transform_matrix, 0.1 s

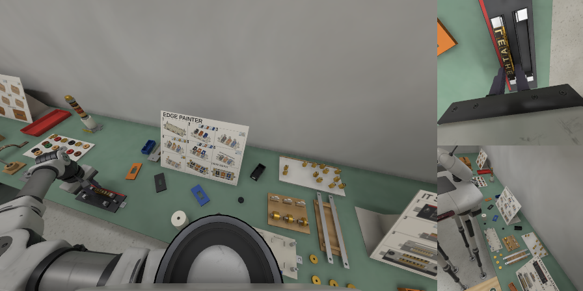R 538 569 38, 0 0 -100, -96 28 0, 21. Base. Head 0 49. Camera 248 0 676, 66 0 -75, 0 -100 0
matrix: -0.280 -0.960 -0.003 0.538 -0.960 0.280 -0.004 0.569 0.005 0.002 -1.000 0.038; gripper: 0.021
base: 0.000 0.000 0.000
head: 0.000 0.852

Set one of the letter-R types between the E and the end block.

matrix: -0.374 -0.927 0.007 0.538 -0.927 0.374 0.002 0.558 -0.004 -0.005 -1.000 0.081
head: -0.001 0.851
